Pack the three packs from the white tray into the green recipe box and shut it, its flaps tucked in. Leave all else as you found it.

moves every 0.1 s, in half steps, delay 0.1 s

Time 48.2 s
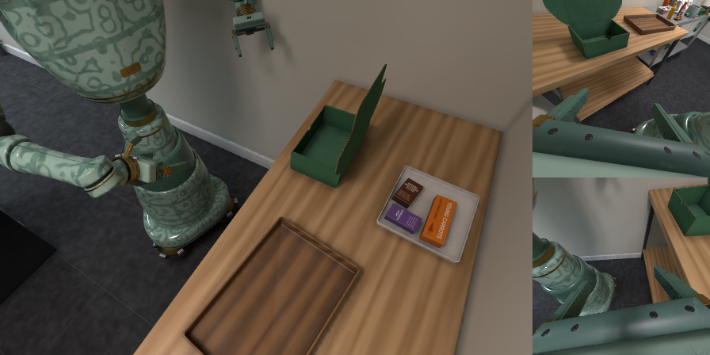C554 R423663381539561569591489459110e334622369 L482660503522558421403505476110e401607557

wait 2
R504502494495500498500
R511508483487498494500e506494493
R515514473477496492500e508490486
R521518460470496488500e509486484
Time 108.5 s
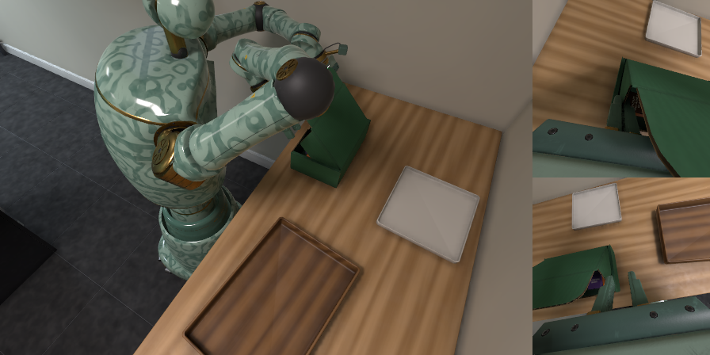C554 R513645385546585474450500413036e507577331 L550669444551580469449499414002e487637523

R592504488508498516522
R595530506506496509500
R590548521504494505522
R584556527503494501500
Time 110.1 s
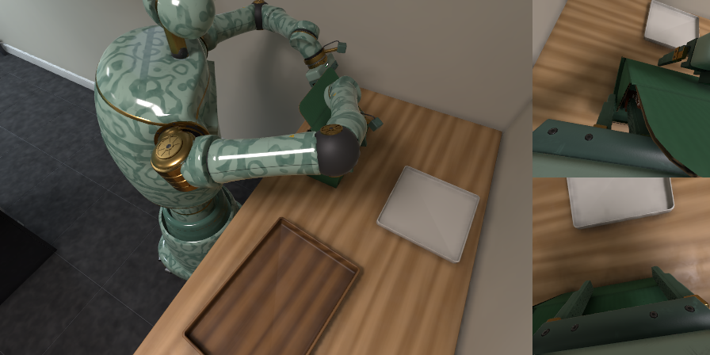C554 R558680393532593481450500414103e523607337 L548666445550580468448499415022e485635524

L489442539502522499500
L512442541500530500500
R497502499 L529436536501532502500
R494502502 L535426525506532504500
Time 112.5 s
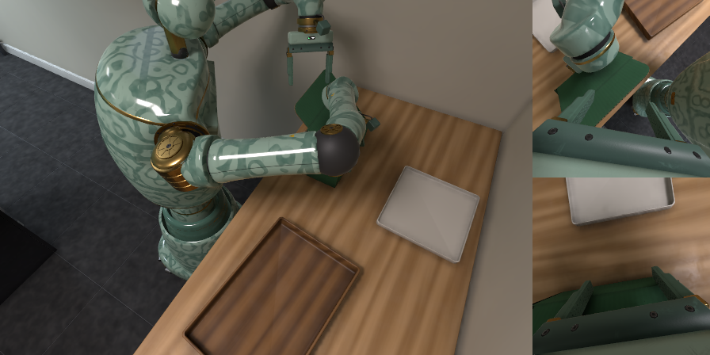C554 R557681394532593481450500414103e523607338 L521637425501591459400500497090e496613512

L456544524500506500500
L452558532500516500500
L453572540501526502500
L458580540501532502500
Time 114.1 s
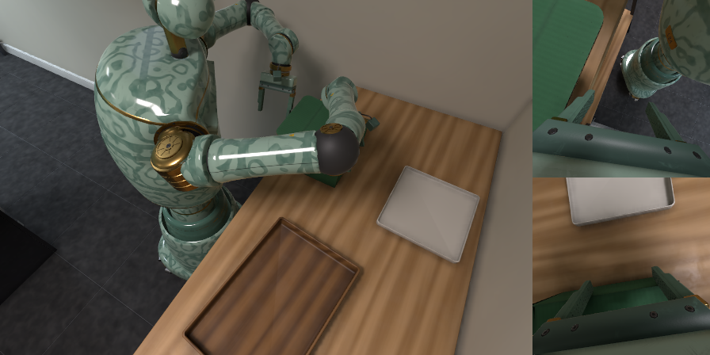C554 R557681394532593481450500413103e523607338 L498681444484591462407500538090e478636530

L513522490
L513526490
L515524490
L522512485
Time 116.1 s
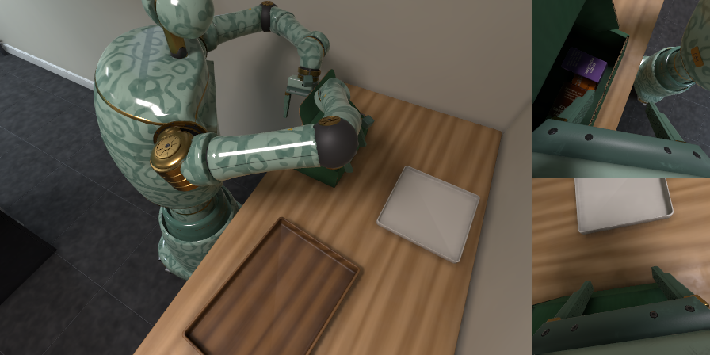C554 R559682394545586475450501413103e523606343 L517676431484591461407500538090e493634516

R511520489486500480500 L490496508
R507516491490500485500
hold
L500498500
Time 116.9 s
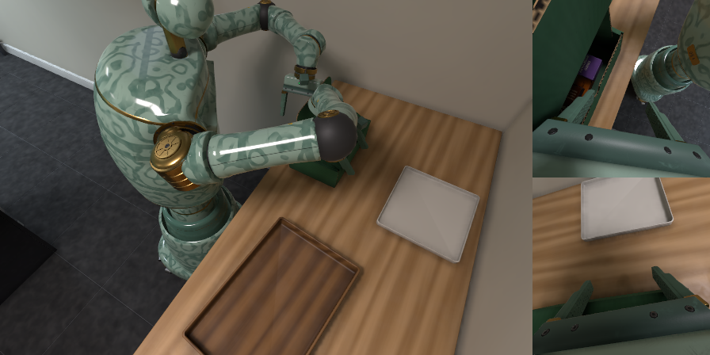C554 R560683393551581471449501414103e524606345 L515676432484591461407500538090e492633518

R489504500502502510500 L453476533
R488498503505500513500 L446466538501502502500
R486492503508500514500 L444460539
R489490504510500515500 L446458538
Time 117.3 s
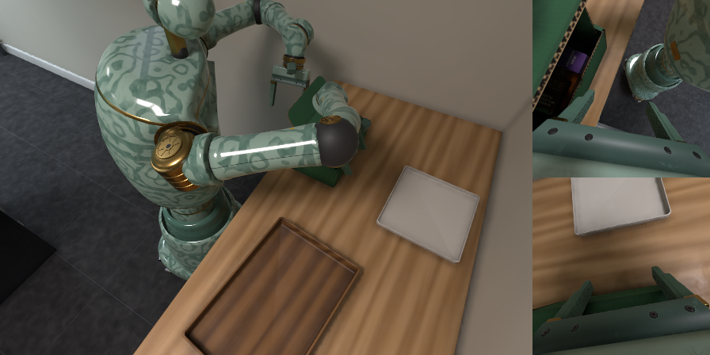C554 R557683393541587475448500415103e524607341 L504669441484591461408500538090e483630527

R493490505511500517500 L455464533500502500500
R495490504508500516500 L466472524
R496494501506500509500 L481484512
Re498492501
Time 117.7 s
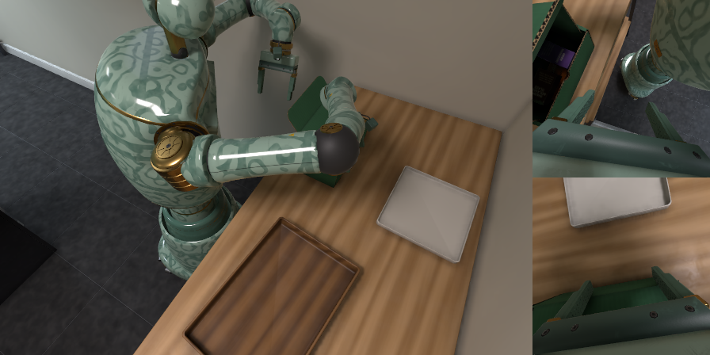C554 R556681394532593480448500415103e523607338 L497663446484591461408500539090e478627531

L498500501
hold
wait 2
R499500498
R499502498
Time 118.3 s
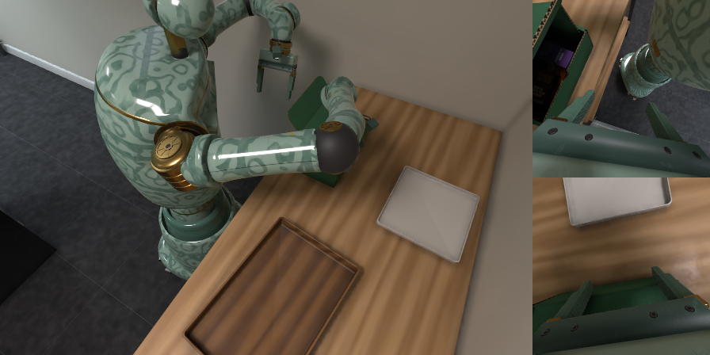C554 R556681394532593481448500415103e523606338 L497663446484591461408500539090e477627532

hold
hold
hold
L504474494500496500500
L510446487500492500500
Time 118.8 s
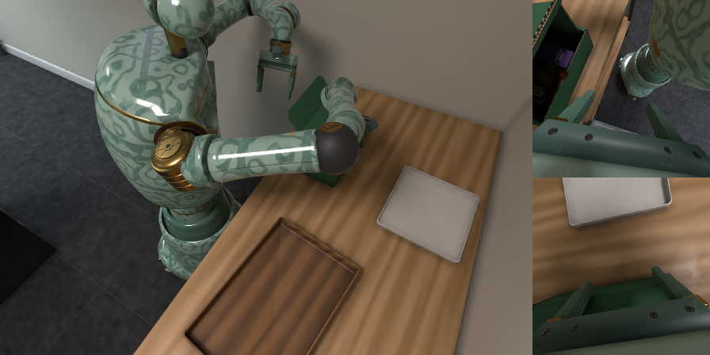C554 R556682394532593481448500415103e523606338 L497662446484591461408500539090e478626531

L517428478500488500500
L524420473500484500500
L536426466500484500500
L549444459500486500500
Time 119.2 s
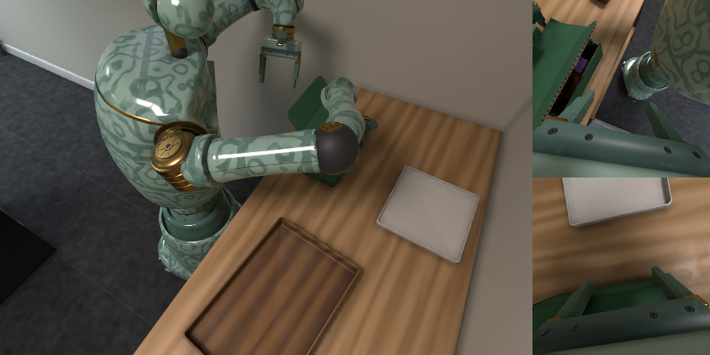C554 R556682394532593481448500415103e523606338 L501648442487591460405500530090e483620528

L556480457500490500500
L554514462
L534542478499502498500
L513560495499508498500
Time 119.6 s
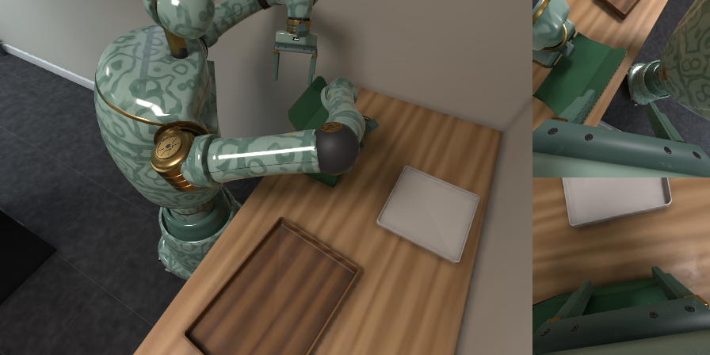C554 R556682394532593481448500415103e523606338 L513644432489591460403499524090e492617517

L493562509499510498500
L481558518500510500500
L475556523500512500500
L473556524500512500500
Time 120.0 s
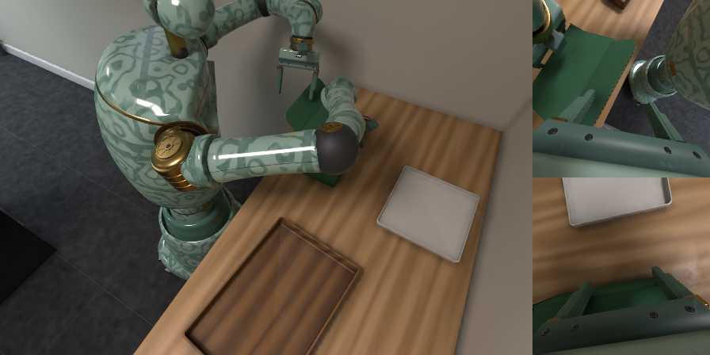C554 R556682394532593481448500415103e523606338 L512655434487591460405500530090e490623520

L476556520500510500500
L479554519500508500500
L481548516500506500500
L484542513
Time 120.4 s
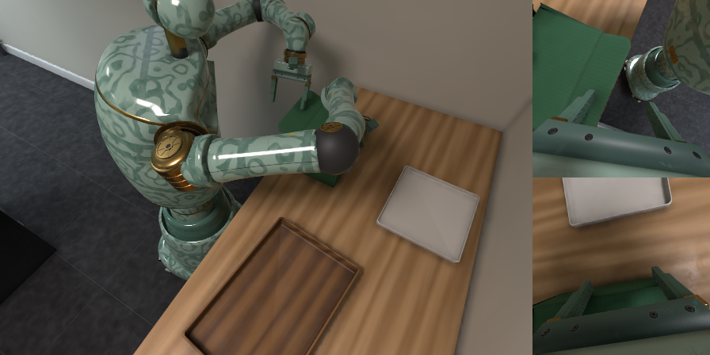C554 R556682394532593481448500415103e523606338 L507669439484591461408500538090e485631526

L490524506501502502500
hold
hold
hold
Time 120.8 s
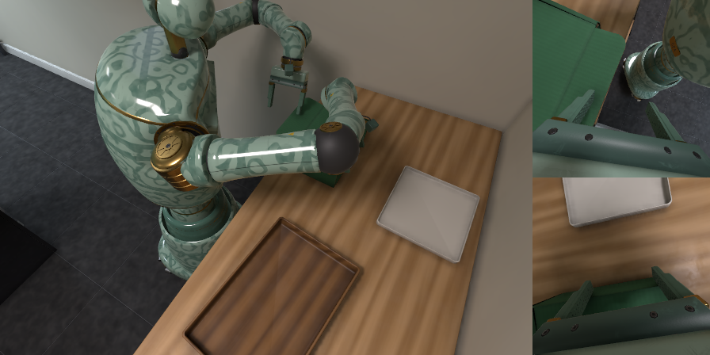C554 R556682394532593481448500415103e523606338 L505674440483591461408500539090e484632526

L494520502
L491542506
L491552506
L493552503
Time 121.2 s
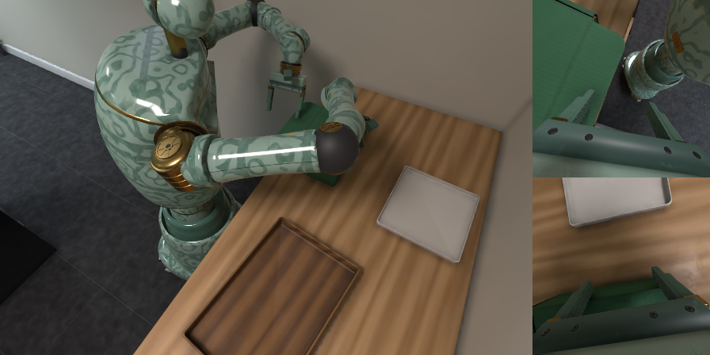C554 R556682394532593481448500415103e523606338 L504679441483591461408500540090e482634527

L494550502
L496546501
L500538500
L504528499
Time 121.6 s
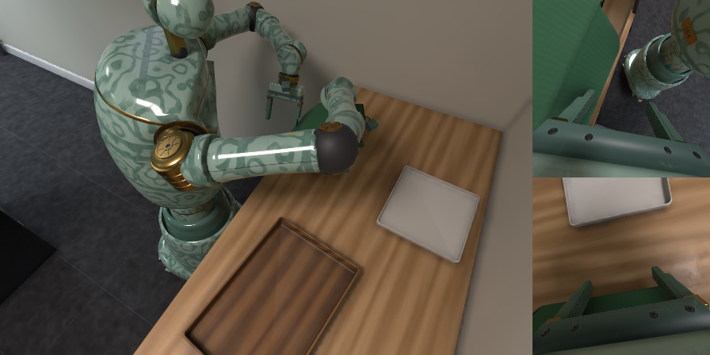C554 R556681394532593481448500415103e523606338 L503690442484591461408500540090e480639528

L505514496
L508500493
L513486490
L515478490
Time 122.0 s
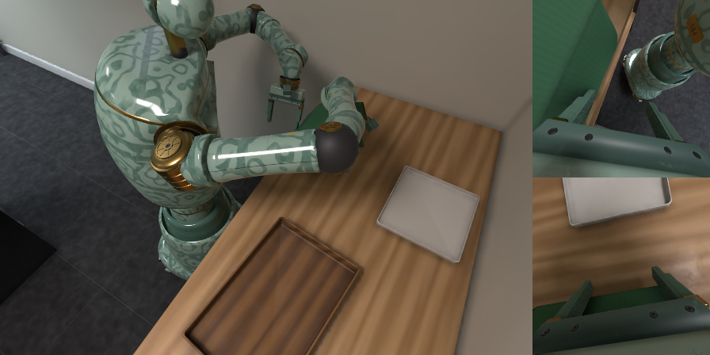C554 R556681394532593481447501415103e523606338 L504691441483591462408499539089e482640526

L512482491
L509490494
L505494496499500496500
hold
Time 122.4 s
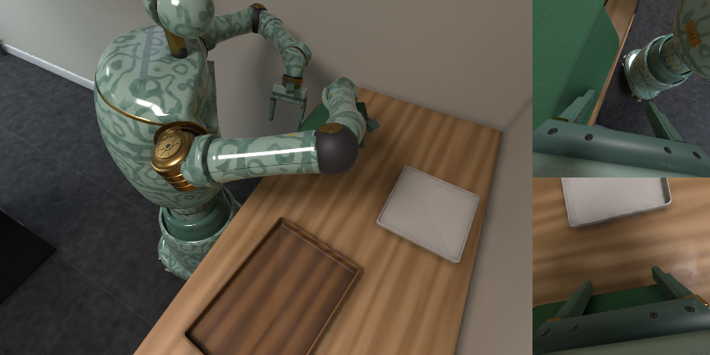C554 R556681394531593481447501415103e523607338 L505689440482591462408498539089e483640525

hold
R504500499497498499500 L509490494
R509500494 L512486493
R510502492 L514484492
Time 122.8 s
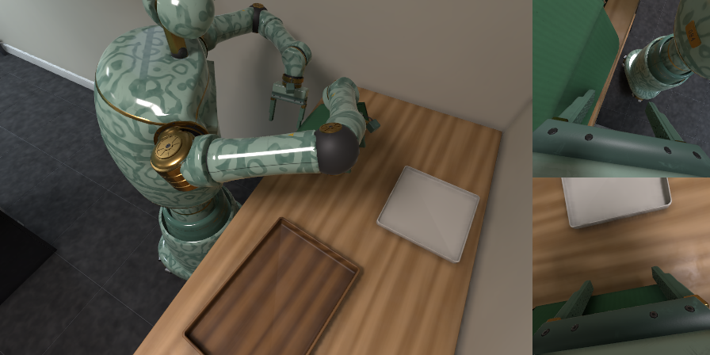C554 R557681393531593481447500415103e523607338 L506688440482591462408498539089e483639525

R508502493 L515484490
R507500495 L517484489
L517484489
R502500499 L517486489
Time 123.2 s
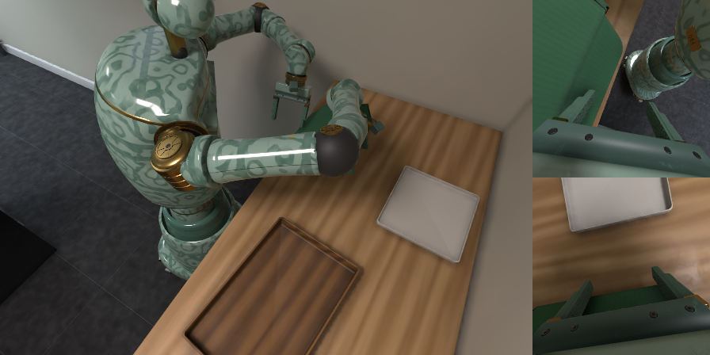C554 R559681392531593481447500415103e523607337 L509686438482591462408499539089e485638524

L519490488
L519494488
L518494486
L515494490
